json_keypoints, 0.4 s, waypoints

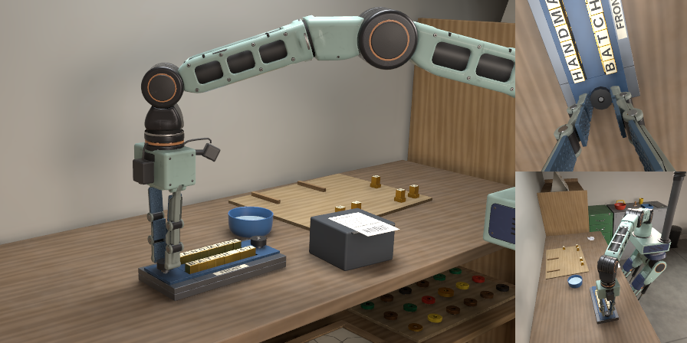R 444 554 865, 0 0 -100, -100 -1 0, 28. Base. Camera -521 1166 1298, 74 -62 -25, -64 -77 2
{"arm": {"points": [444.1, 553.7, 984.8, 468.1, 554.0, 864.8, 420.4, 553.5, 864.7]}, "base": [0.0, 0.0, 0.000]}

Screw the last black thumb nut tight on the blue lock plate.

{"arm": {"points": [444.1, 553.6, 986.8, 475.5, 554.1, 866.8, 412.8, 553.4, 866.7]}, "base": [0.4, -0.4, 0.000]}
